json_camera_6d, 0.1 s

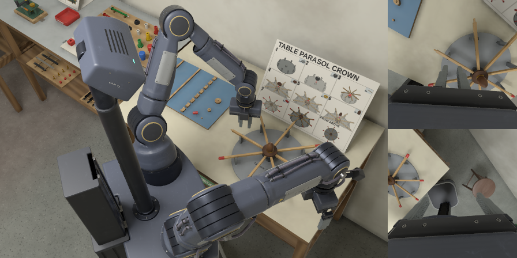R 324 207 1108, 8 60 80, 20 78 -60, 110. L 192 -19 1535, 8 60 80, 97 12 -19, 21. Base. Camera 1364, -8 -60 -80
{"right": {"position": [0.324, 0.207, 1.108], "rotation": [0.978, -0.203, 0.057, 0.196, 0.777, -0.599], "gripper": 0.110}, "left": {"position": [0.192, -0.019, 1.535], "rotation": [0.211, -0.790, 0.575, 0.974, 0.121, -0.190], "gripper": 0.021}, "base": [0.000, 0.000, 0.000]}

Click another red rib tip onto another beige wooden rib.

{"right": {"position": [0.324, 0.207, 1.108], "rotation": [0.978, -0.203, 0.057, 0.196, 0.776, -0.599], "gripper": 0.110}, "left": {"position": [0.150, -0.046, 1.560], "rotation": [-0.238, -0.764, 0.600, 0.968, -0.238, 0.081], "gripper": 0.021}, "base": [0.000, 0.000, 0.000]}
